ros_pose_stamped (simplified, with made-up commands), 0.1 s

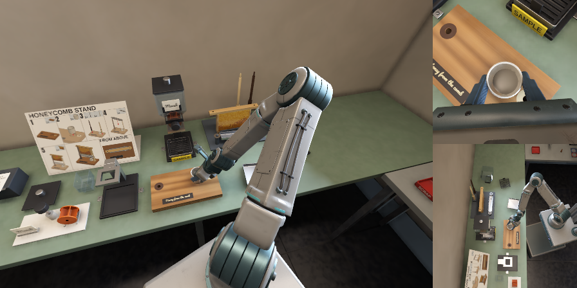R 477 -101 866, 50 25 -83, 46 -89 1, 55. Base. Head -32 47. Camera -9 107 1617, 58 -36 -73, -53 -85 0
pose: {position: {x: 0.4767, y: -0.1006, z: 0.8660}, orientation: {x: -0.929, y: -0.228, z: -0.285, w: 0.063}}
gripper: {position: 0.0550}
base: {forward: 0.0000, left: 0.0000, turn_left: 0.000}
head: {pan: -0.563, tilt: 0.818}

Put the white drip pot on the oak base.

pose: {position: {x: 0.4765, y: -0.1007, z: 0.8599}, orientation: {x: -0.929, y: -0.227, z: -0.285, w: 0.064}}
gripper: {position: 0.0450}
